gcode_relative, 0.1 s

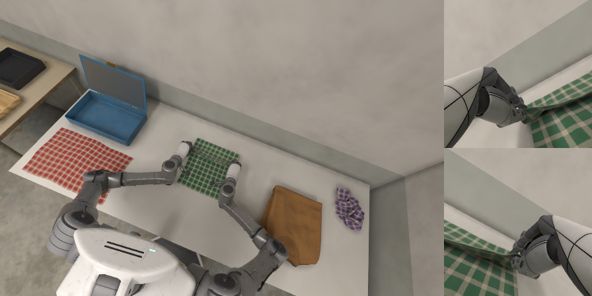R 680 -132 853, 55 9 -83, 83 -6 55, 0, tips 18 48 132, 25 61 135, 6 58 134, -11 56 131. L 680 126 853, 56 -9 -83, -83 -6 -55, 0, tips 17 -44 135, 24 -56 136, 6 -52 135, -11 -51 132. Base. Camera 142 -114 1982, 48 6 -87, 36 -92 14

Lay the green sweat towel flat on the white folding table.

T1 G91 G1 X-3.7 Y-0.1 Z-4.5
T2 G91 G1 X-3.8 Y0.4 Z-4.6 A0.1 B-0.2 C0.0 S0.0
